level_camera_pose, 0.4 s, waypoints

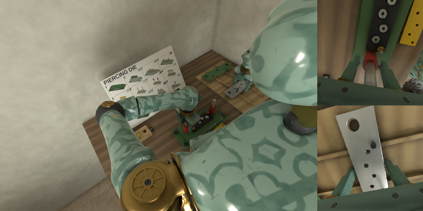R 392 761 684, 0 100 0, 57 0 -82, 68. L 52 704 409, 0 100 0, 57 0 -82, 46. Base. Camera 779, -9 79 61, 99 12 0
R598690421500600500557500418068 L513676352500600500557500418046 B500500500

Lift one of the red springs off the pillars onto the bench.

R594679417500600501557500418068 L513677352500600500557500418000
